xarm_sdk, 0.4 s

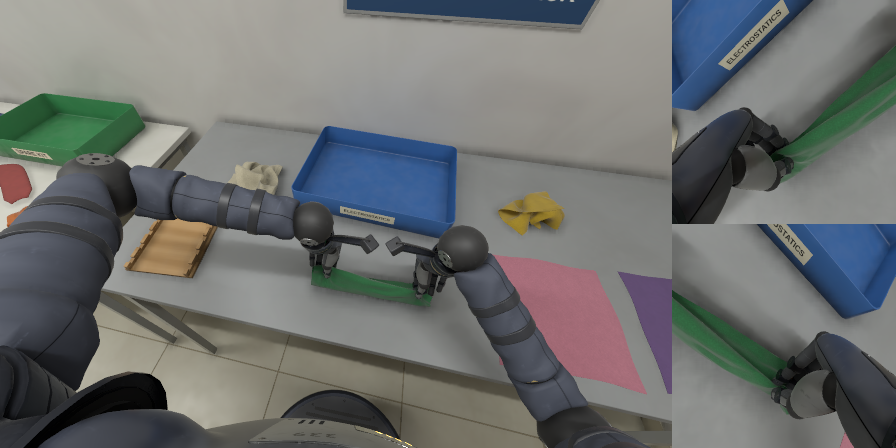R 414 -128 59, -37 0 -93, 93 1 -37, 0, tips 15 38 124, 21 50 126, 3 46 125, -12 47 121, -28 49 109. L 420 85 58, -37 5 -93, -92 10 37, 0, tips 15 -46 122, 20 -59 126, 4 -55 125, -12 -52 122, -28 -53 109. Base. Head 10 52. Camera 124 13 641, 60 11 -79, 17 -98 0
right.set_servo_cartesian([413.6, -127.6, 58.6, -158.2, 0.0, 90.4])
right.set_gripper_position(0)
right.move_thumb(15.1, 38.4, 124.2)
right.move_index(21.0, 50.1, 125.6)
right.move_middle(2.7, 46.3, 124.6)
right.move_ring(-12.4, 47.4, 121.2)
right.move_little(-27.9, 49.0, 108.9)
left.set_servo_cartesian([420.0, 85.3, 58.3, 158.4, 0.3, -96.6])
left.set_gripper_position(0)
left.move_thumb(14.9, -46.3, 122.1)
left.move_index(20.3, -58.5, 125.7)
left.move_middle(3.9, -55.3, 124.6)
left.move_ring(-12.4, -51.7, 121.5)
left.move_little(-27.6, -53.3, 108.9)
base.move(0.0, 0.0, 0.0)
head.move(10.0, 52.1)

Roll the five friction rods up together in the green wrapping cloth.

right.set_servo_cartesian([420.2, -127.7, 58.6, -146.4, 0.0, 90.5])
right.set_gripper_position(2)
right.move_thumb(18.6, 65.5, 111.5)
right.move_index(19.1, 32.3, 117.2)
right.move_middle(4.5, 40.6, 121.4)
right.move_ring(-12.3, 47.9, 122.0)
right.move_little(-27.8, 49.0, 108.9)
left.set_servo_cartesian([426.5, 85.0, 58.6, 146.1, -0.1, -96.6])
left.move_thumb(18.0, -66.3, 111.9)
left.move_index(19.8, -42.8, 119.3)
left.move_middle(4.2, -49.6, 121.9)
left.move_ring(-12.4, -52.1, 121.5)
left.move_little(-27.5, -53.3, 108.9)
base.move(0.1, 0.0, 0.0)
head.move(10.1, 52.1)
